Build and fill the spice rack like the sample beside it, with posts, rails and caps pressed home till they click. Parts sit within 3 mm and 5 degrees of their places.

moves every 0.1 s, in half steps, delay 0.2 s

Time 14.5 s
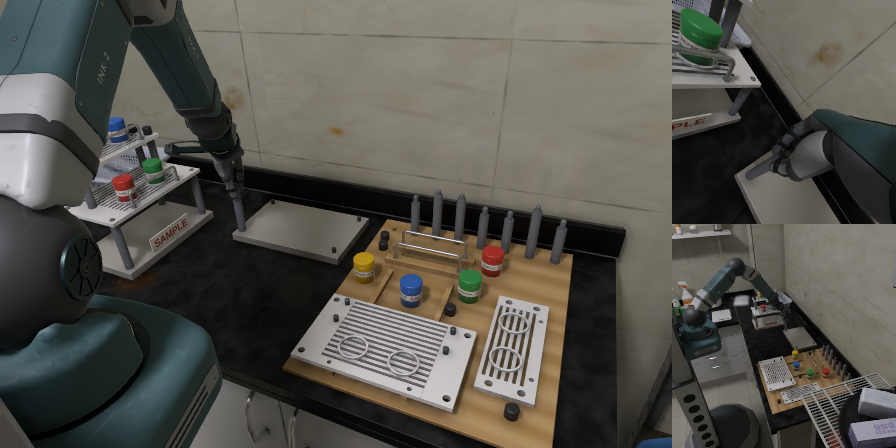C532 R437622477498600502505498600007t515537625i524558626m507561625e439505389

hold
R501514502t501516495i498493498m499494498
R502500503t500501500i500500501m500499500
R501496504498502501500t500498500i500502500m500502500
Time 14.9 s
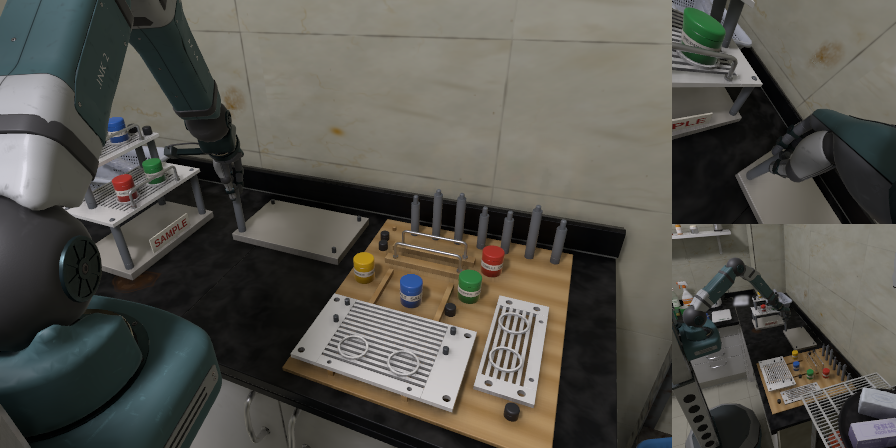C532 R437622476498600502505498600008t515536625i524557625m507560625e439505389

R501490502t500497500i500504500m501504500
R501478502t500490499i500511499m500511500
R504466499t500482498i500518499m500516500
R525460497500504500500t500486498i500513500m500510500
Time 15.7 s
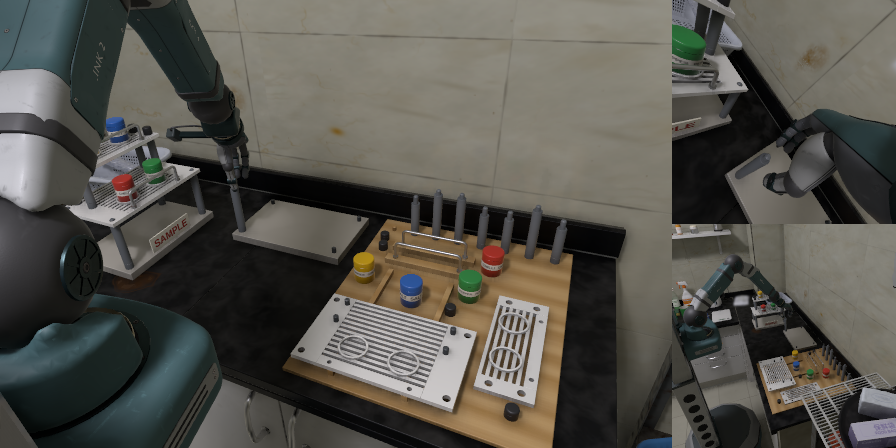C532 R440615477498600501508499600043t515517624i524575625m507576625e441499384

R609502487499518498500i499500500
R611502486500520500500
R611502486500520500500
R611504486499518498500
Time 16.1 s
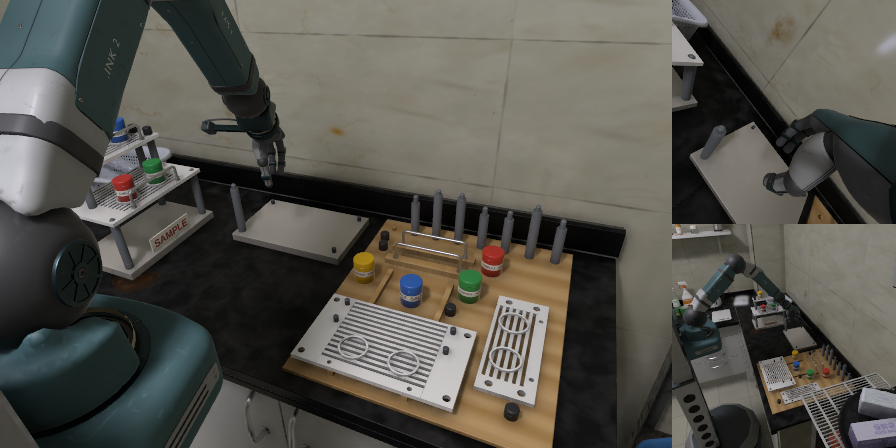C532 R463612474498600501521499598043t515518624i524576625m507576625e449498382

R611504486499516498500
R610504484499518498500
R610502484500518500500
R610504484502518499500
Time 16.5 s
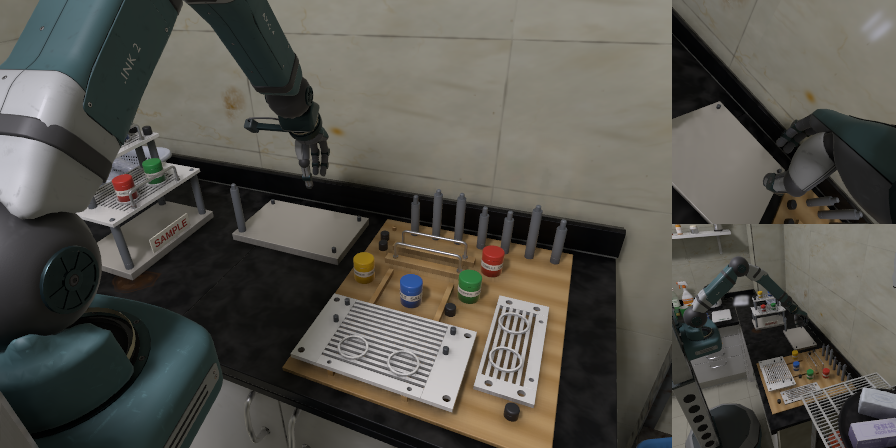C532 R485613471499600500534500594043t515518624i523576625m507576625e458500381

R610504484500516497500
R608502485499516498500
R609502487499516498500
R610504484500516500500
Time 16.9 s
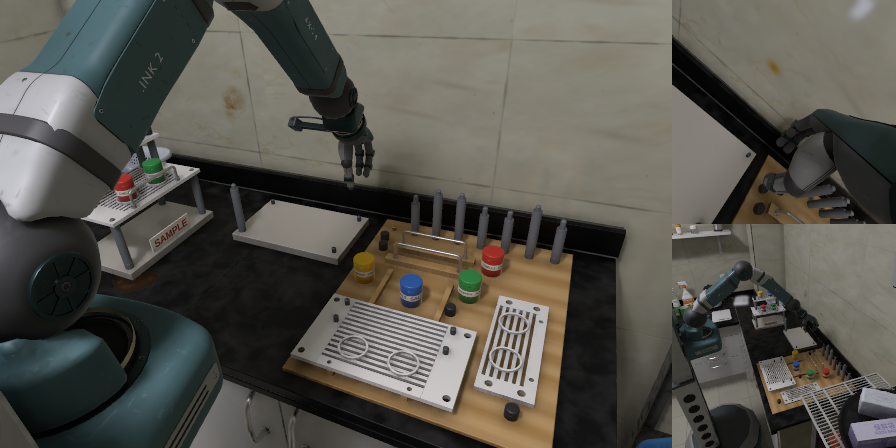C532 R507614468499600501546500589043t515518624i523576625m507576625e468504380

R608504485500516500500
R601502486502514499500
R591502485500512497500
R572502490499508498500
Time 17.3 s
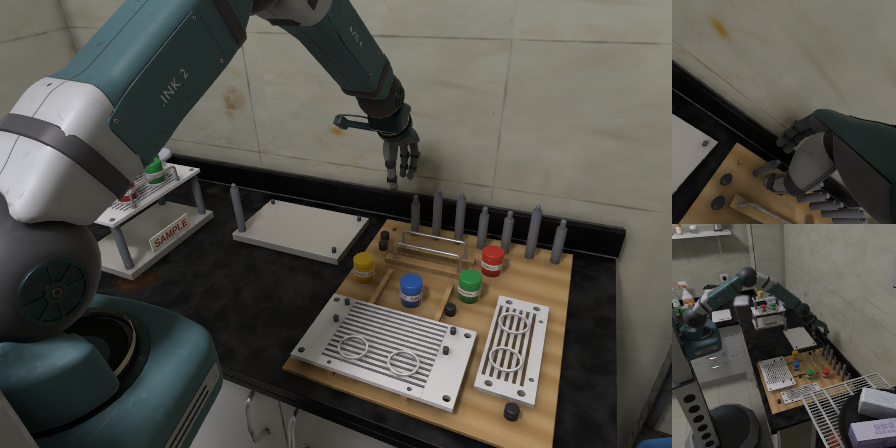C532 R529614465499600500556501583043t515518624i523576625m507576625e477510380

R551502492500506500500
R528500494
hold
hold
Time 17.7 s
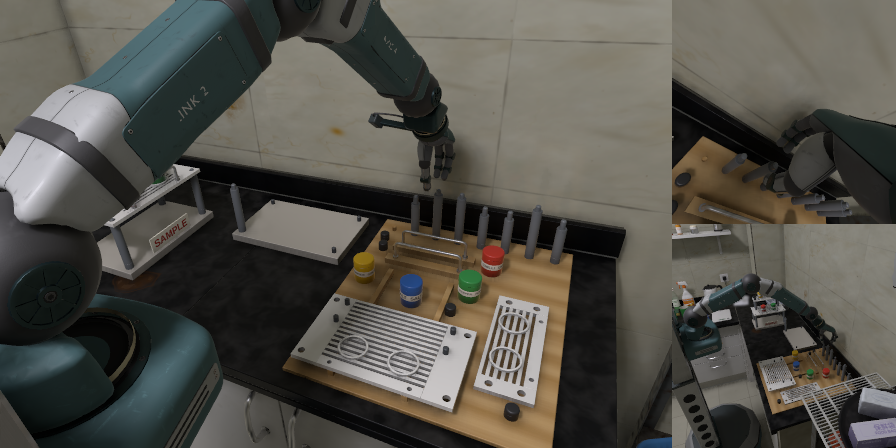C532 R544615463500600500561501579043t515518624i523576625m507576625e484516379

R500500500
R500500500500500500500
R500500500
R500502500t500506500i500494500m500494500
R500516500t500502500i500499500m500499500
R498532501t500507500i500497500m500497500
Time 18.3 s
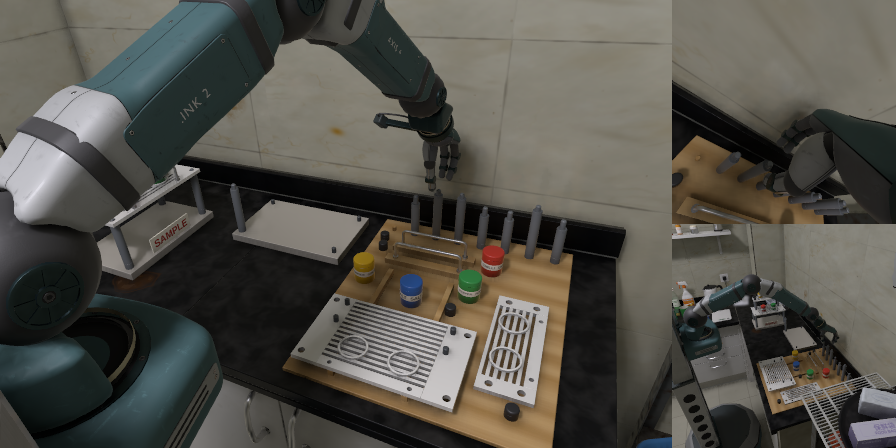C532 R546615463500600500562500579043t515518624i523576625m507576625e484516379

R498540501t500503500i500495500m500495500
R498538501t500503500i500495500m500495500
R499530498t500503500i500495500m500495500
R500522500
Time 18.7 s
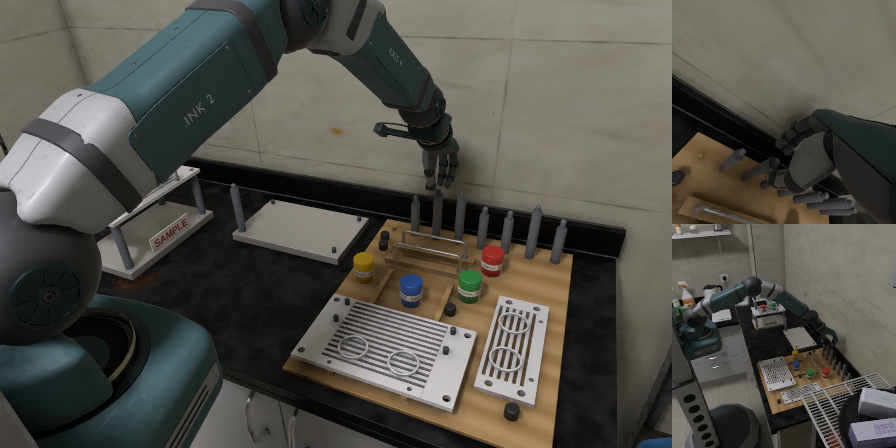C532 R546620463500600500562500579032t515524624i523571625m507571625e485519380

R500512500t500503500
Rt500504499i500498499m500498499
Rt500501500i500499500m499500500
Rt500503500i500498500m500498500
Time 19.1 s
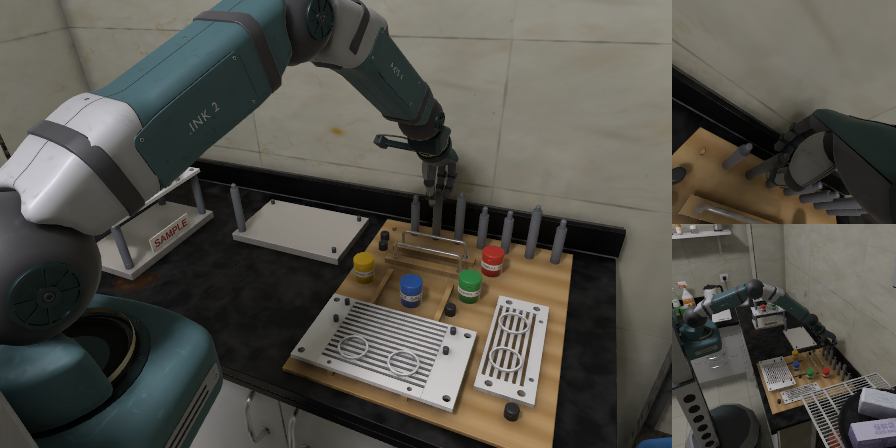C532 R546625463500600500562500579025t515526624i523566625m507566625e486522381

Rt500505501i498496500m498496501
Rm498495500
Rt500506500i499496500m498494499
Rt500508499i500496500m499494498
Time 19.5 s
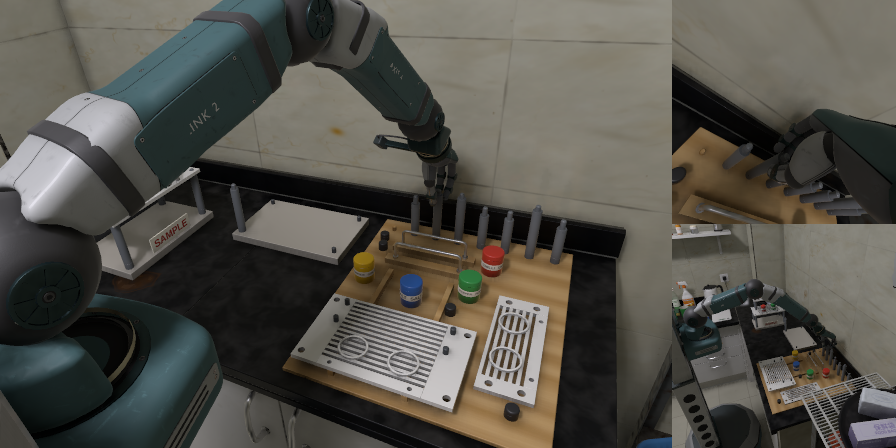C532 R546625463500600500562500579016t515531624i522563625m505563625e486522381

Rt500509499i500496500m500494498
Rt500510498m500494498
Rt499512497i499495499
Rt499513497m501494498
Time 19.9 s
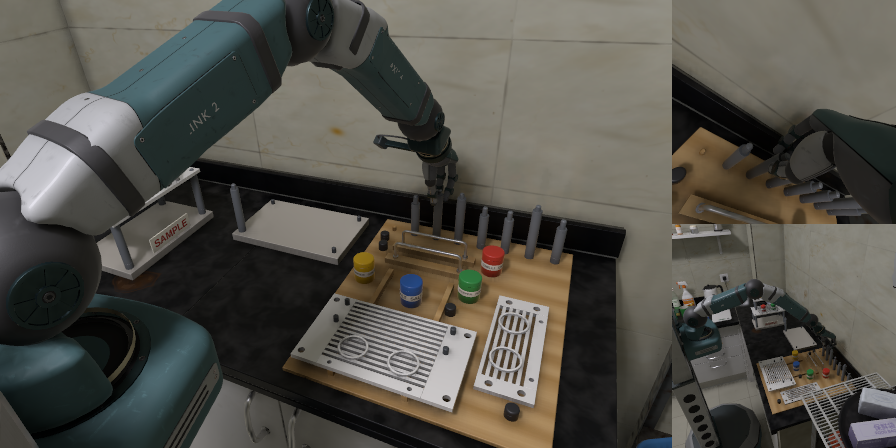C532 R546625463500600500562500579011t516534625i522560626m504560625e486522381

Rt498513496
Rt498514496
hold
hold
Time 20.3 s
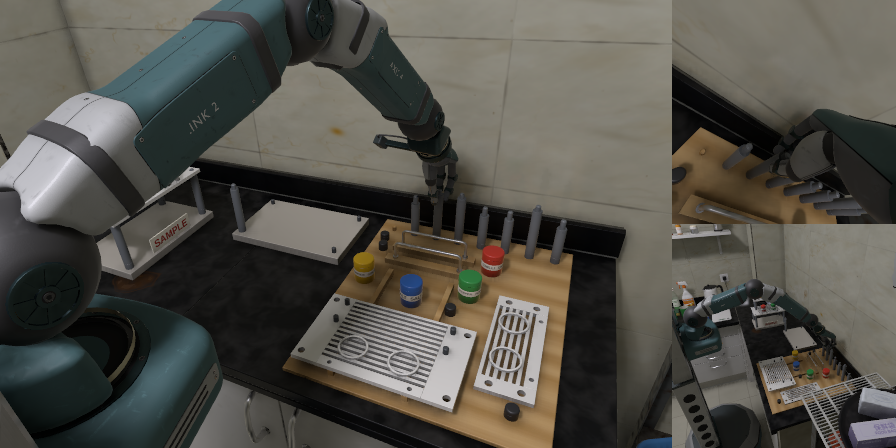C532 R546625463500600500562500579010t515535625i522560626m504560626e486522381

R500492500
R500478500
R500456500
R496436498
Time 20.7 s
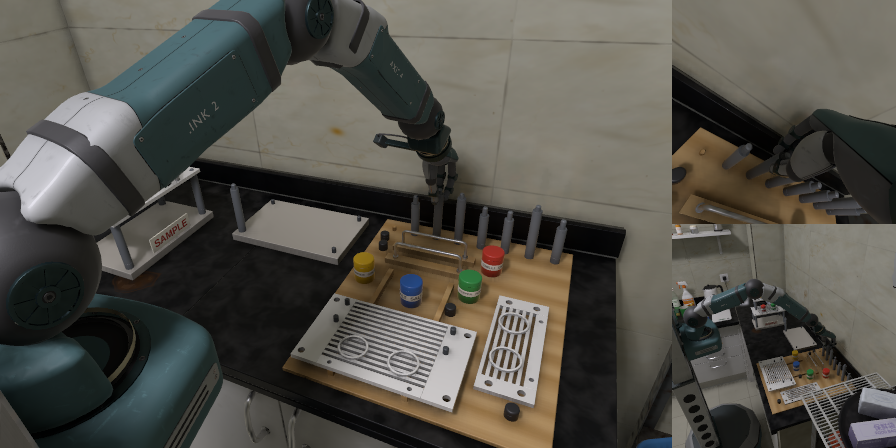C532 R546624463500600500562500579010t514536625i522561626m504561626e486522381

R486416498500498500500
R471410494500496500500
R442426488500494500500
R417454481500492500500
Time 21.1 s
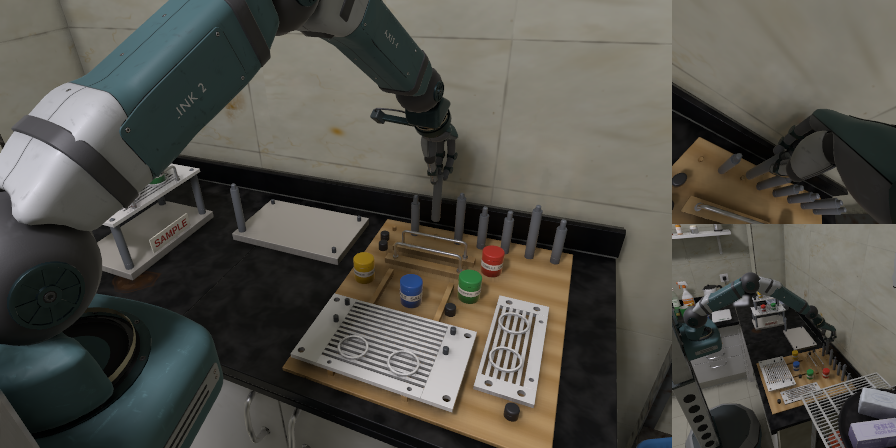C532 R544612462500600500561500579010t514536625i522560626m504561626e483514378

R403486479500488500500
R399508480498488501500
R397520481498488501500
R396522480498486501500
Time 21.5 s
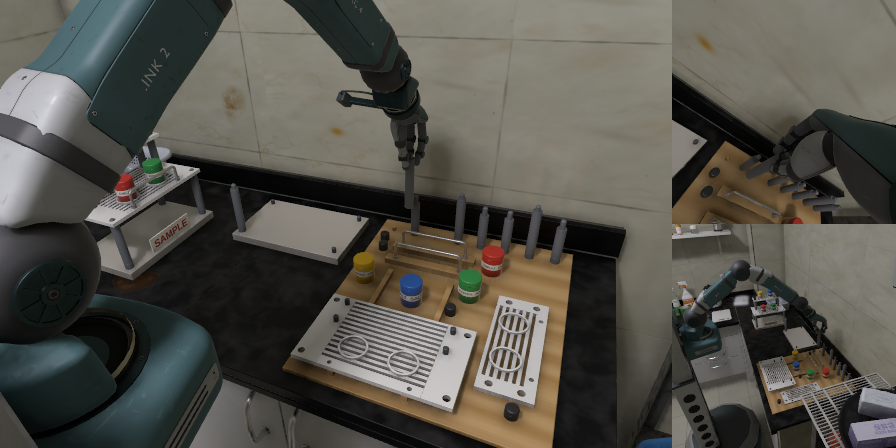C532 R527602458501600500556499583010t514536625i522560626m504561626e475500373

R396524480498486501500
R397524481498486501500
R408520483500486500500
R422518485500488500500
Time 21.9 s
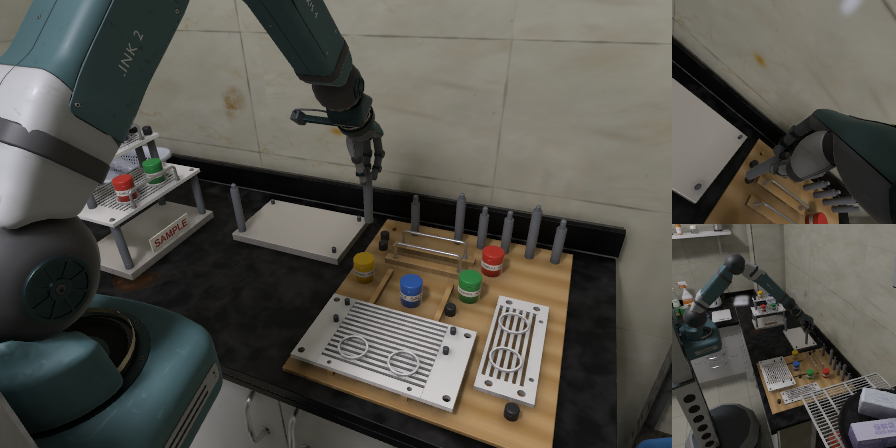C532 R506607454500600500547500588010t514536625i522560626m504561626e466493371

R443512490500492500500
R461508494498494501500
R479504498
hold
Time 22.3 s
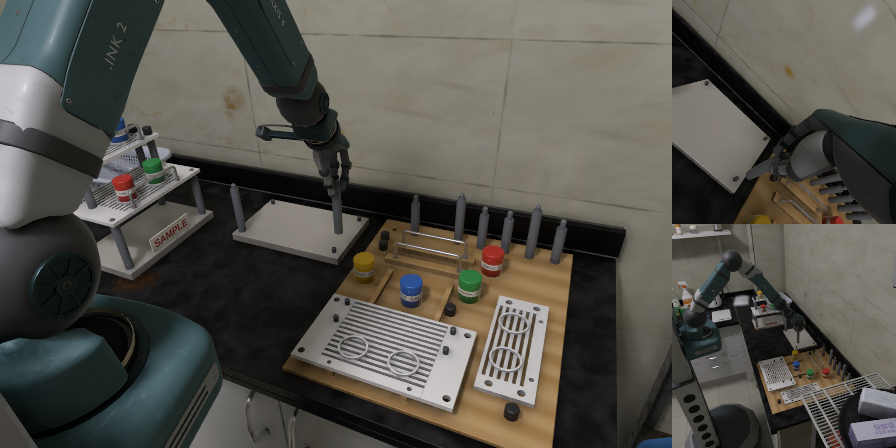C532 R492610451500600500540500592010t514536625i522560626m504561626e461490371

hold
hold
hold
R499514498502500499500
R496530495503498498500
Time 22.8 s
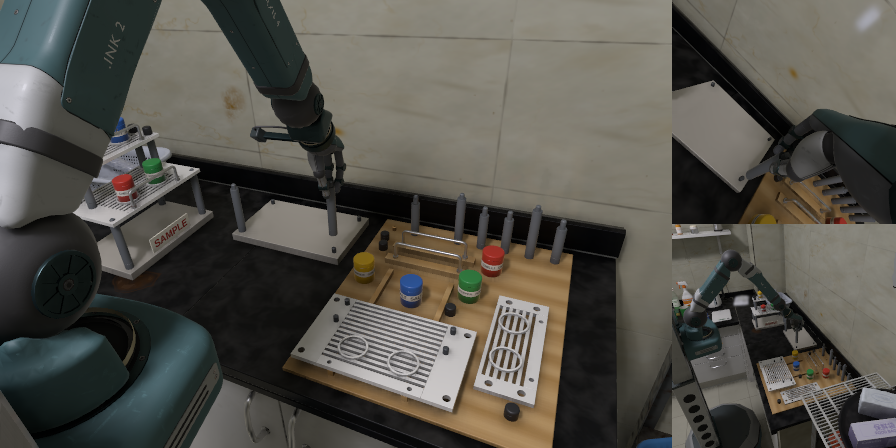C532 R490610451500600500539500592010t514536625i522560626m504561626e460490371

R495534496503498498500
R496530498
R499522498502500499500
R500520497
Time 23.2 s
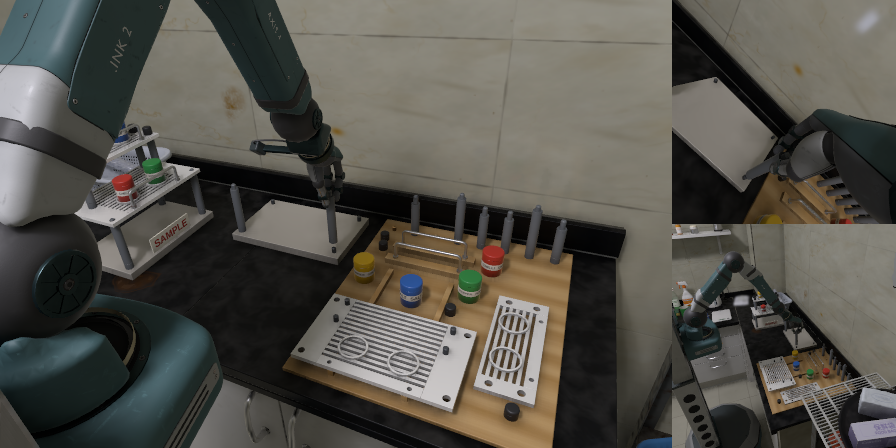C532 R489616451501600502539498592010t514536625i522560626m504561626e460492373

R500516500
R500514500
hold
hold
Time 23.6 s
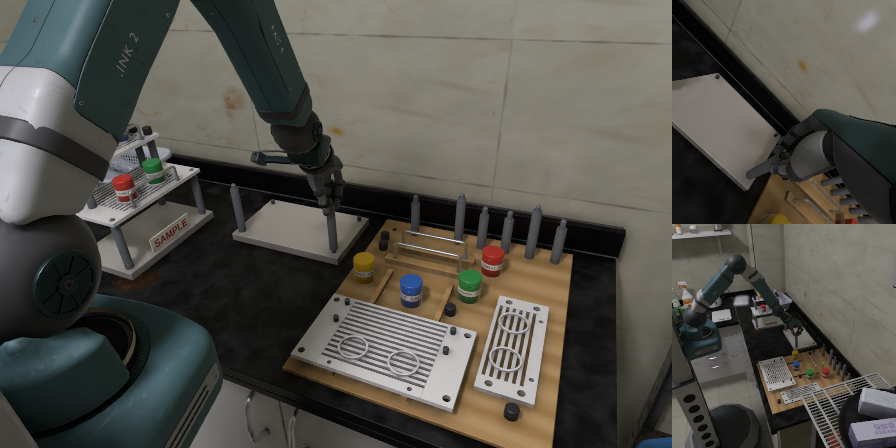C532 R489620450501600502538498592010t514536625i522560626m504561626e461495375

hold
R503504500t502512496i501494498m502495498
R504510499t503522492i501489496m502491496
R504516499t504530487i499485494m501486493
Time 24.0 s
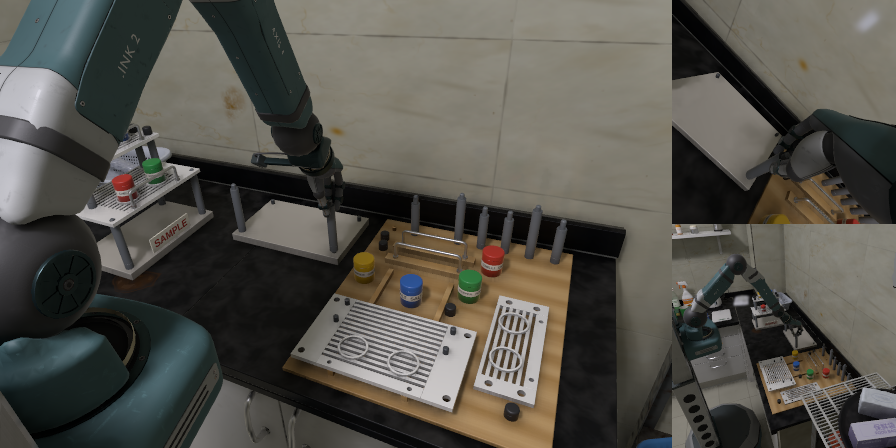C532 R489620450502600502538498592010t514536625i522560626m504561626e461495376

R502520499i498486495
R499526496
R499532496t503528488
R500530497
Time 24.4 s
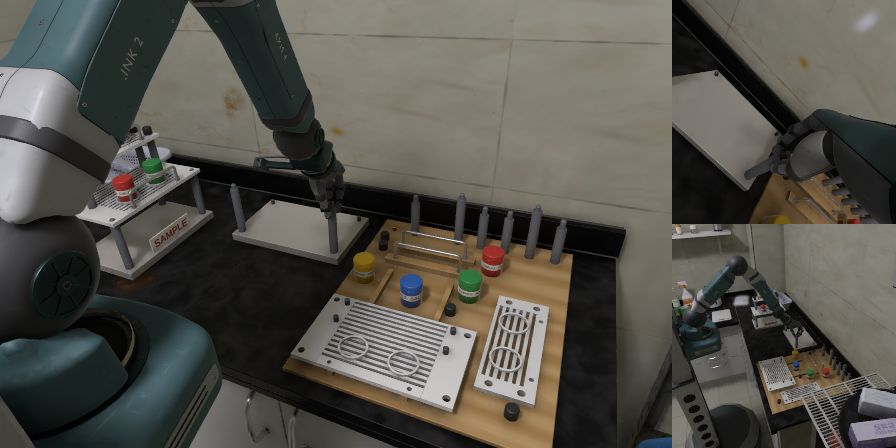C532 R490622451502600503539497592008t515537625i524559625m506561626e462497377

hold
hold
R500514500t501515495i498494498m500493498
R501500502t499500500i500500501m500499500
R501496502t500498500i500502500m500502500
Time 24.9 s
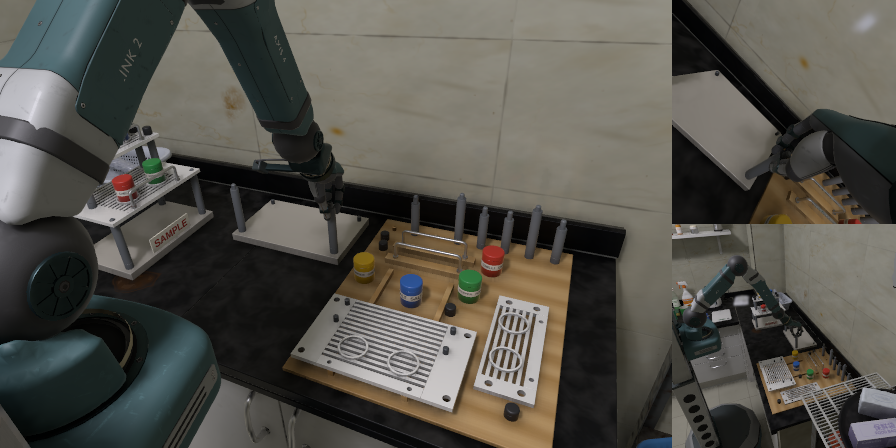C532 R490622450502600503539496592007t516537625i525558625m506561625e462497377

R502490499t500497500i500504500m500504500
R502478499t500490499i500510499m500511500
R504464499500502500500t500481498i501518499m500516500
R527460503500506500500t499486499i499513500m500509500
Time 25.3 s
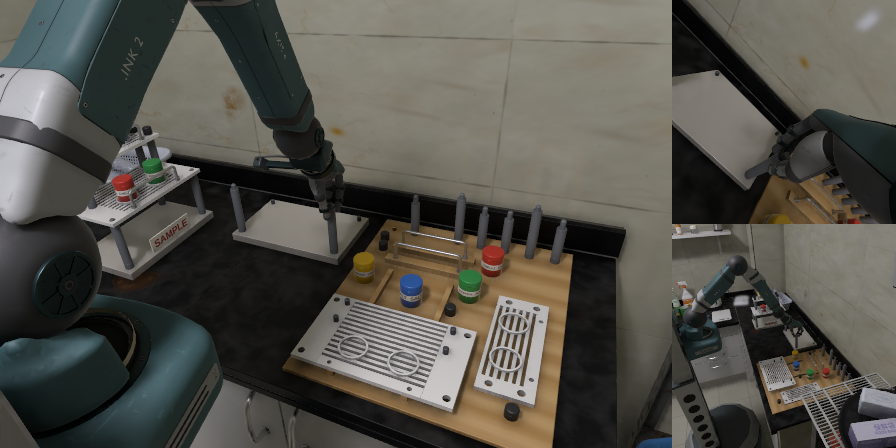C532 R490621450502600502539498592014t516533625i525561626m507563625e462496376

R555462507500510500500t499493500i499506500
R584476510500514500500
R603490512498516501500t500501500
R610502511498518501500
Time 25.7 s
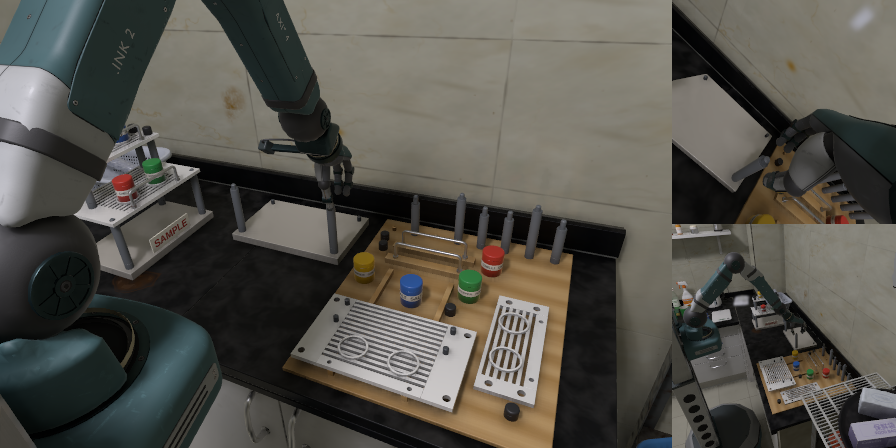C532 R493615451502600502541497591043t515518624i525576625m507576625e463493373

R613504512500518500500
R611506510500516500500
R613504509500516500500
R613504509500514500500
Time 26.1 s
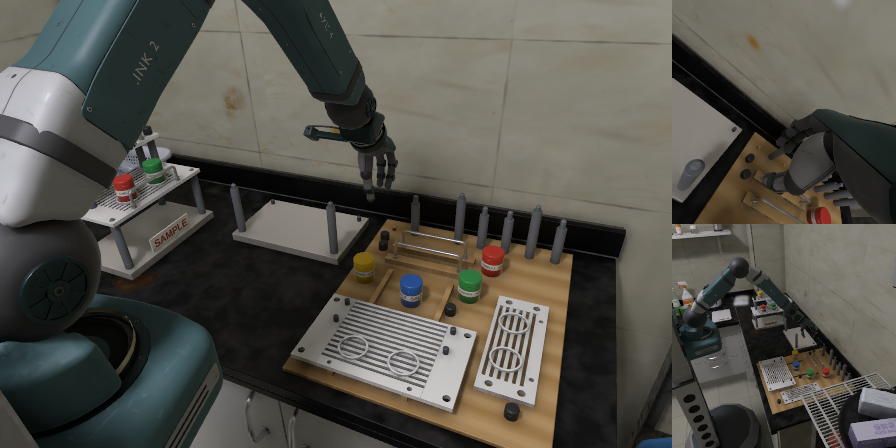C532 R517613454501600501553499585042t515518624i524576625m507576625e471498374

R611506510500514500500
R604506510500512500500
R593504509500510500500
R574502506502508499500
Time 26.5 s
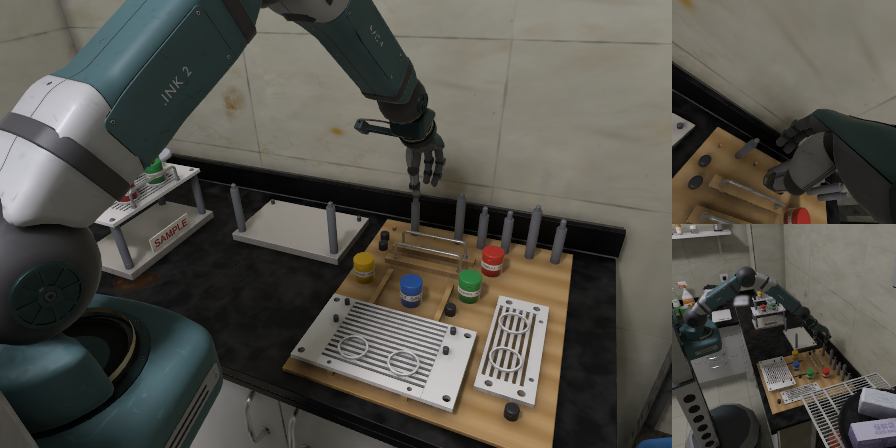C532 R540614456500600500562500579042t515518624i524576625m507576625e481508375

R554502503502506499500
R530502500
hold
hold
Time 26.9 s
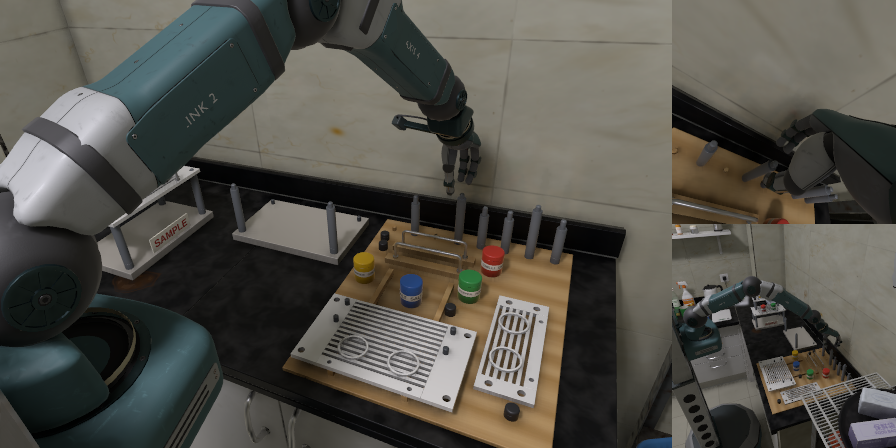C532 R555615457500600500567500575042t515518624i524576625m507576625e488518376

hold
R501516502t500505500i500490500m500495500
R503532500
R500540500i500495500m500495500
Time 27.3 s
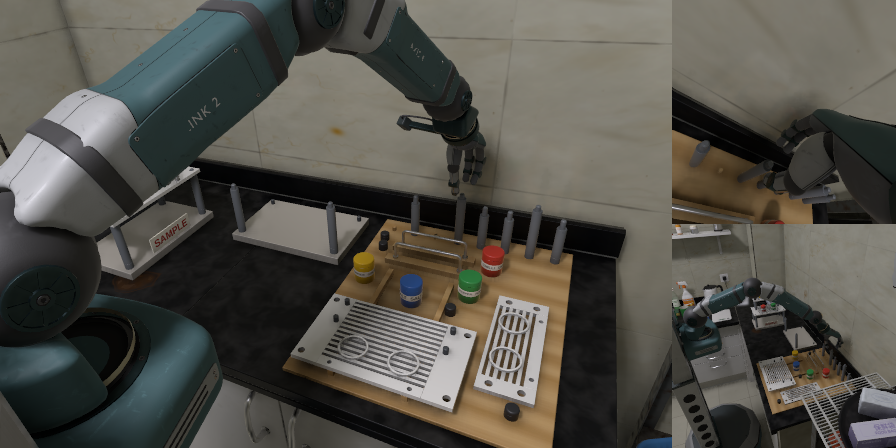C532 R557615457500600500567500574042t515518624i524576625m507576625e489519376

R500534500t500504500i500498500m500495500
R500530500t500504500m500495500
R500522500t500504500
R500512500i499498500
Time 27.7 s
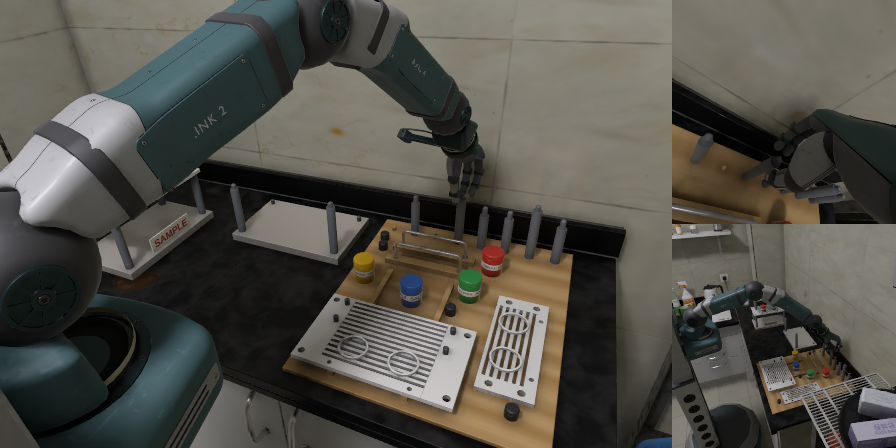C532 R557621457500600500567500574031t515523624i524567625m507570625e490523378

R499504498t500507498i499496499m500496499
Rt500501500i499500500m499500500
R500500500i500501500m500501500
hold
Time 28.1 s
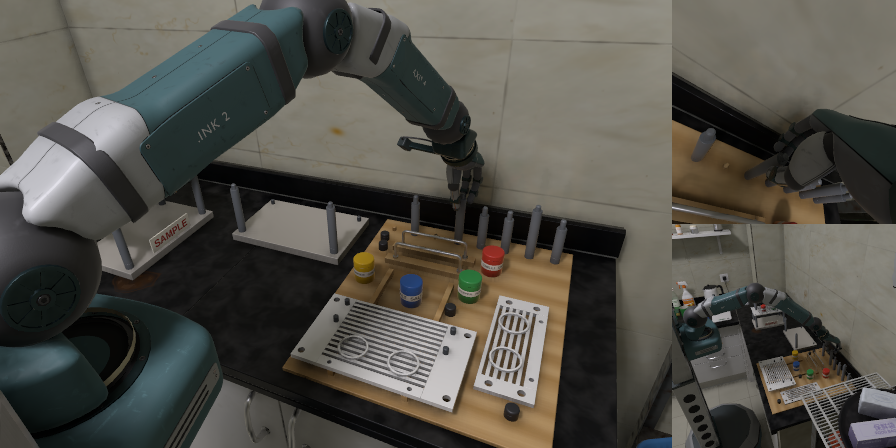C532 R557625457500600500567500574021t515528624i523564625m507565625e491525378

Rt500504501i499496500m498495500
Rt500506500i499496500m498495500
Rt500507500i499496500m498495499
Rt501508499i499496500m500494498
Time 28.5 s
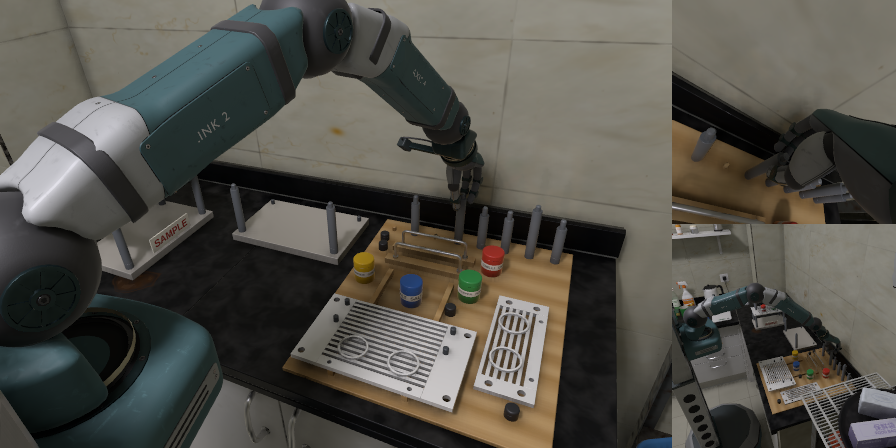C532 R557625457500600500567500574021t515529625i523564625m506565625e491525378

Rt501509499m500494499
Rt501511498i499496500
Rt500513496i499495499m500494498
Rt499513496m500493497
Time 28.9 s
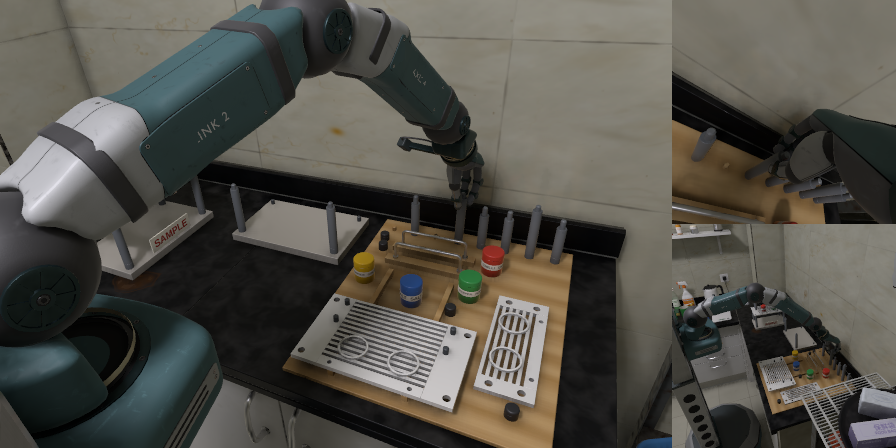C532 R557625457500600500567500574011t516534625i522561626m504559625e491525378

Rt499513496
Rt499513496
hold
hold
R500488500
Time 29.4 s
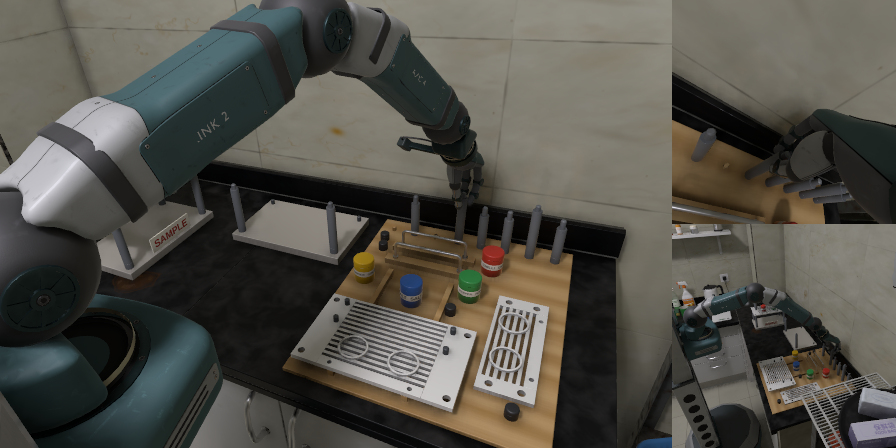C532 R557625457500600500567500574009t515536625i522562626m503559625e491525378

R500474500
R500452500
R499432498
R497406502
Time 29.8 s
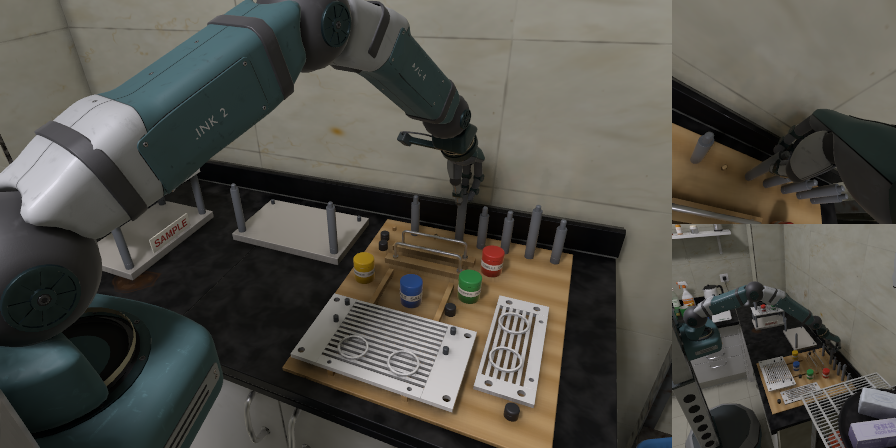C532 R557622457500600500567500574009t515536625i522562626m503559625e490523378

R489394505500498500500
R466398515498494501500
R442418525498490501500
R418450540500486500500
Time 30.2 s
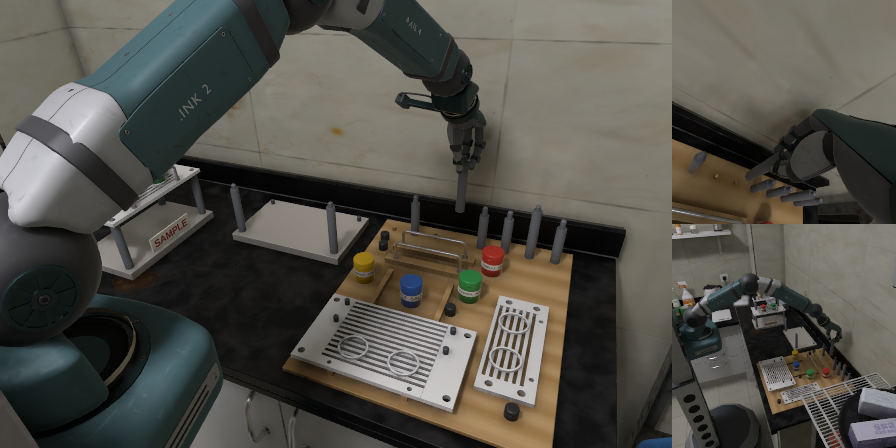C532 R555602458500600500566499575009t515536625i522562626m503559625e487513375

R401482548500484500500
R395506550500482500500
R395518550500482500500
R395520550500482500500
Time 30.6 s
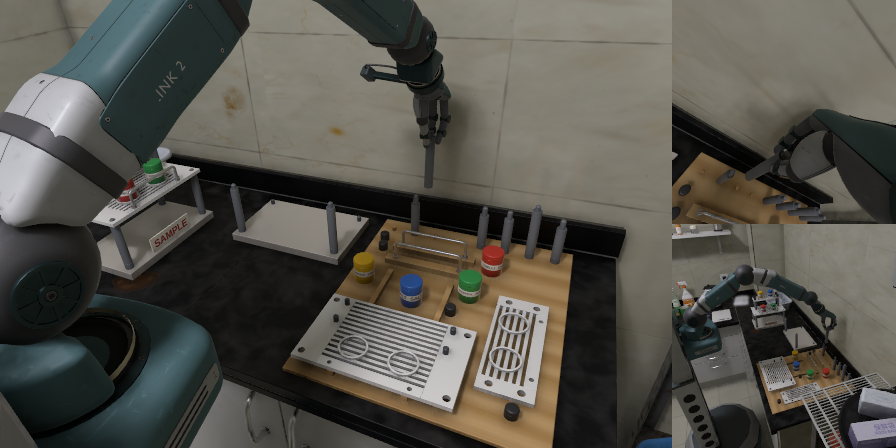C532 R538594466500600500558500581009t515536625i522562626m503559625e478505375

R393520551500482500500
R391520550500482500500
R392520549500482500500
R392520549500482500500
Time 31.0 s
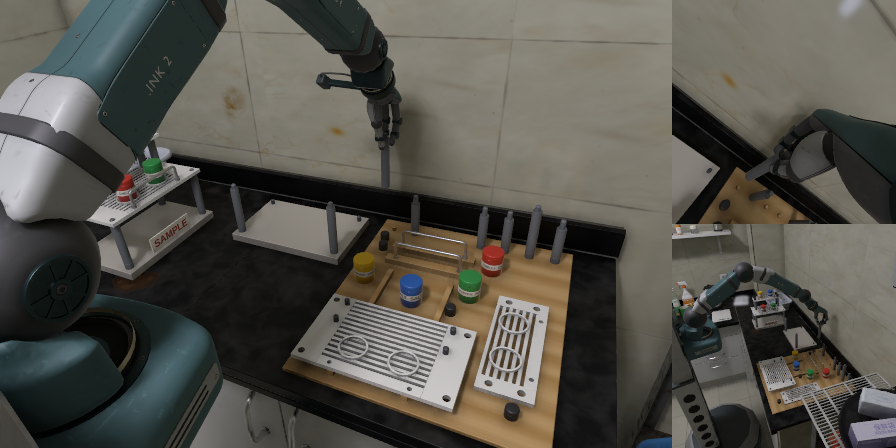C532 R516598476500600500547500589009t515536625i522562626m503559625e471504379

R393520551500482500500
R391520550500482500500
R392520549500482500500
R394520548500482500500
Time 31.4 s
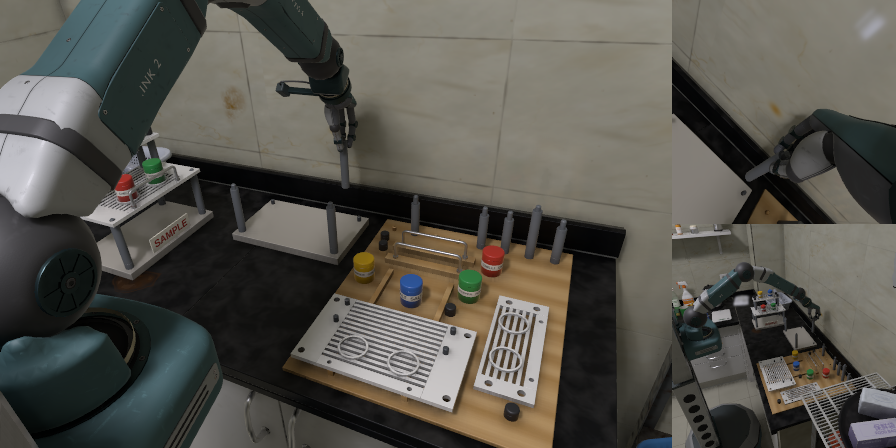C532 R495602487500600500534500594009t515536625i522562626m503559625e463506385

R393520551500482500500
R392520549501482502500
R394520548501484502500
R405516543501486502500
